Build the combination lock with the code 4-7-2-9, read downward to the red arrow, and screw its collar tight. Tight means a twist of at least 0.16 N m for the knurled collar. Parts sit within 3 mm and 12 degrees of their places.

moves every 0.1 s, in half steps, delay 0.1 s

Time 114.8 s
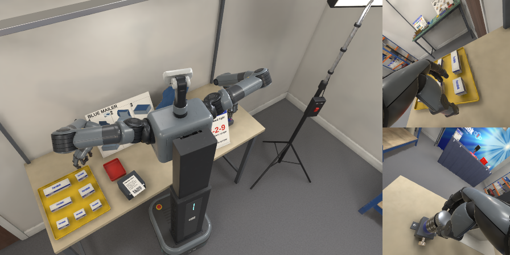C550 R584820563500600500540500409035t517516623i525569625m506567625r487541567e604718524 L362823455500600500558500582071t517497624i527410625m506410625r487460567e381718410

Rt500508499i500498499m500498499r500500499
Rt501516498i500494499m500495498r500500497
Rt501518497i499492498m500493497
Rm500492497r500500497
R499500498499520502500t501517497i499490498m500490497r500500497
R499500498499564502500t501518497
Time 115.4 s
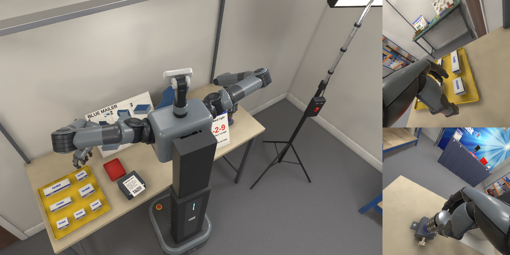C550 R584820563500600500539500408031t517520623i525568624m506567624r487541563e604718524 L362823455500600500558500582071t517497624i527410625m506410625r487460567e381718410

R499500498500598500500t501519496m500490497r500500497
R496500499500608500500t502521495m500490496r500500497
R498500499501610502500
R498500499501610502500r500501497e516494459
R498500499500610500500
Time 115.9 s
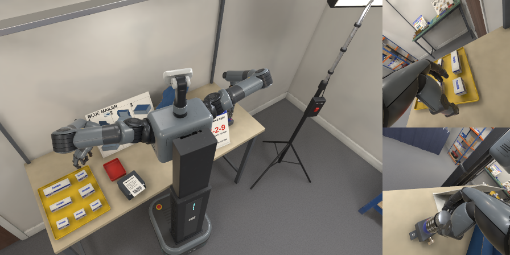C550 R583820563500600500451500413031t517520623i525567625m506566624r487541559e606717519 L362823456500600500558500582071t517497624i527410625m506410625r487460567e382718410

R498500499502610501500
R500500500501610502500t502520496r500501499
R500500500501610502500
R501500498502610501500e509484415
R501500498502610501500
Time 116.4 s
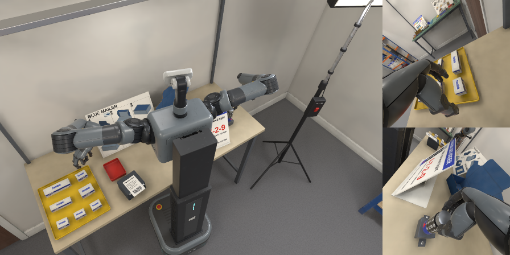C550 R583820564500600500400500497031t517520623i525567625m506566624r486542557e609713501 L362823455500600500558500582071t517497624i527410625m506410625r487460567e382718410

R502500499502610501500
R502500499500610500500
R501498498500590500500
R501498498502546501500
hold
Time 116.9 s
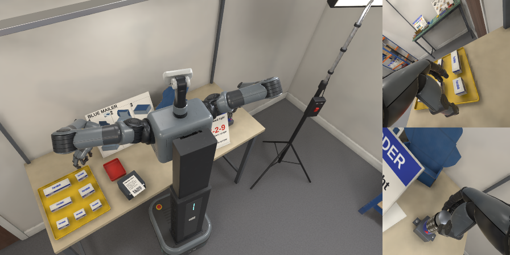C550 R583820564499600500437500577031t516520623i525568625m506567625r486542557e606704491 L362824455500600500558500582071t517497624i527410625m506410625r487460567e382718410

hold
R499498498501498498500
Ri499489497
hold
Rt501511498i500494498m500494498
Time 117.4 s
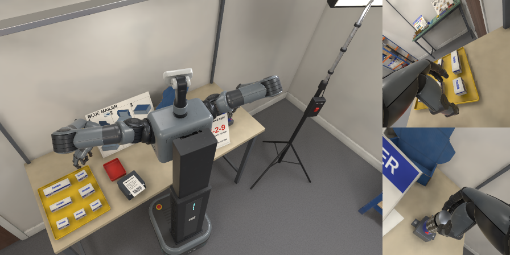C550 R583820564500600500438499578031t517520623i525567625m506567625r486542557e606704491 L362823456500600500558500582071t517497624i527410625m506410625r487460567e382718410

Rt500501500i500499500m500499500
Rt500499500i500501500m500501500
Rt500499500i500502500m500502500
Rt500498500i500502500m500502500
Rt500498500i500502500m500502500
Rt500495500i501507500m500508499r500499503
Rt501497500m500507499r500499505
Rt501500500r500500506
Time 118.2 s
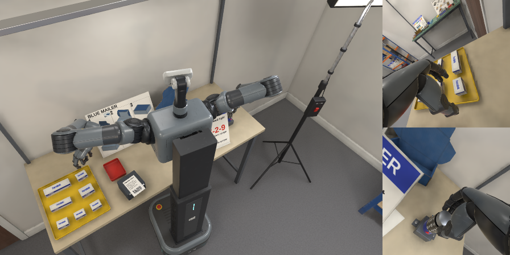C550 R583820564500600500437500578045t516515624i526575625m506576624r487542559e606703491 L362823455500600500558500582071t517497624i527410625m506410625r487460567e382718410

Rm500501500r500499506
R500500500500482500500t500502500r500499505
R501502498498442499500
R501502498498410499500
R501502498500394500500r500500501
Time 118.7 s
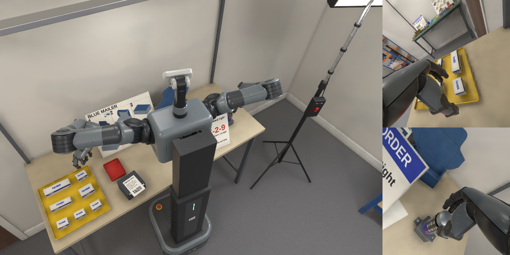C550 R583820564500600500413500550044t517516624i526577625m506577624r487541566e609711492 L362824455500600501558500582071t517497624i527410625m506410625r487460567e382718410

R500500500500388500500
R500500500498386499500
R499500498499386498500
R499500498499386498500
R501500498498386499500
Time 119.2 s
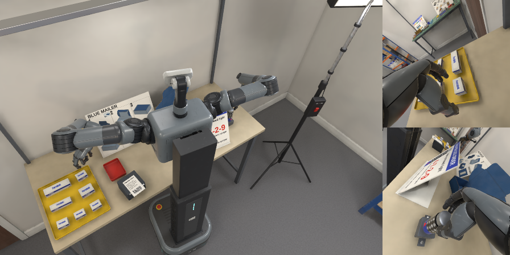C550 R583820563500600501413500450044t517516624i526577625m506577624r487541566e608717511 L362823456500600500558500582071t517497624i527410625m506410625r487460567e382718410

R502500499498388499500
R502500501499388498500
R500500500499386498500
R500500500501386498500
R500500500501386498500
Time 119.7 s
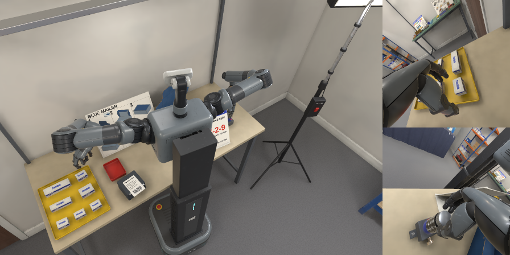C550 R584820563499600500499500400044t517516624i526577625m506577624r487541566e604718523 L362823456500600500558500582071t517497624i527410625m506410625r487460567e382718410

R500500500501400498500
R498500499501442498500
R500500500
hold
R499500502500500500500
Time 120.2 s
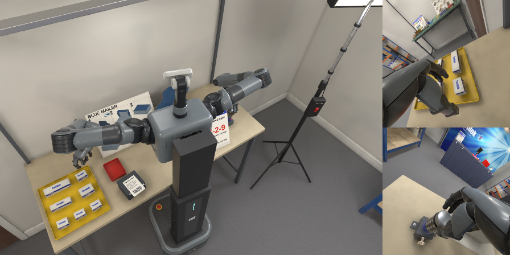C550 R584820563500600500544500410044t517516624i526577625m506577624r487541566e604718524 L362823455500600500558500582071t517497624i527410625m506410625r487460567e382718410

Rt500504500i500496500m500496500
Rt500505500i499494500m500495500
R501500498t500505500
Rt500499500i499494500m500495500
Rt500499500i499494500m500495500
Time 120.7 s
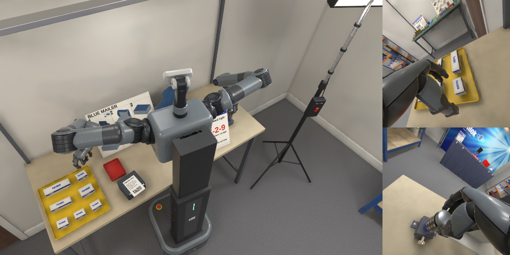C550 R584820563500600500544500410036t517519624i526571625m506571624r487541566e604718524 L362823455500600500558500582071t517497624i527410625m506410625r487460567e382718410

R501500498i499494500m500495500
Ri500499500m500495500
Rm500495500
R499500502500512500500m500495500
R500500500500554500500t500508499i500494499m500498499
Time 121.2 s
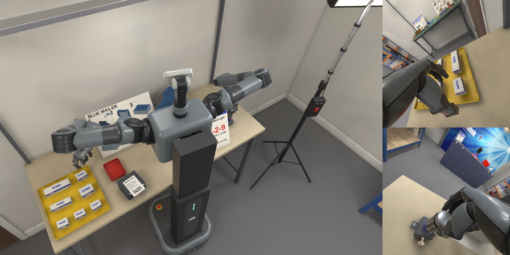C550 R584820563500600500541500409034t517517624i525568625m506566625r487541566e604718524 L362823455500600501558500582071t517497624i527410625m506410625r487460567e382718410

R498502499500592500500t501515498i499491498m500495498r500500497
R498500499499608502500t502522495i499488497m500493496
R500500500499612502500t503522495m500492496r500500497
R500500500499612502500t503522495i499488497m500491496r500500497
R501498498500612500500m500491497r500500497e517494453
